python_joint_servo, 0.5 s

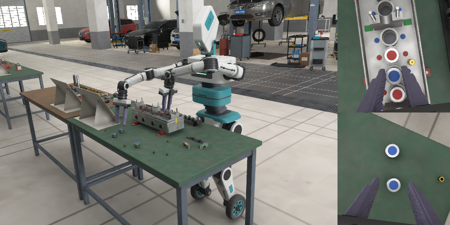R joints 82 32 -86 54 83 -72 7, 667 -285 77, 24 6 -97, 25 -97 0, 59. L joints 109 8 -107 93 111 -61 -12, 415 -82 160, 0 -25 -97, -100 1 0, 33. Torso joints 385. Base. Camera 1667 1447 763, -61 -73 -30, -76 65 -5
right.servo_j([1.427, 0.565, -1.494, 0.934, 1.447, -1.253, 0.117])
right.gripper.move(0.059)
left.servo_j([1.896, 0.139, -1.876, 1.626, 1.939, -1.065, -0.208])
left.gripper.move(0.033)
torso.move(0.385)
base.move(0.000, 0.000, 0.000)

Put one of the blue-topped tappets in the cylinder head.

right.servo_j([1.427, 0.565, -1.493, 0.933, 1.447, -1.253, 0.116])
left.servo_j([1.874, 0.140, -1.890, 1.630, 1.915, -1.047, -0.205])
left.gripper.move(0.000)
